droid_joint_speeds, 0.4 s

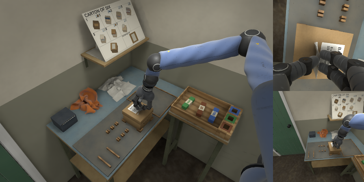R joints 100 52 -111 111 -65 -7 126, 764 -303 148, 21 8 -97, 91 35 23, 0, tips 0 -10 174, 15 11 177, -15 9 178. Torso joints 749. Base. Camera 147 194 988, 60 -45 -67, -60 -80 0

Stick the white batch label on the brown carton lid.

[0.01, -0.08, 0.00, -0.09, -0.08, 0.10, 0.00, 0.88, 0.000, -0.030, 0.003, 0.000, 0.021, 0.002, 0.000, 0.024, 0.000, 0.000, 0.000, 0.000, 0.000]
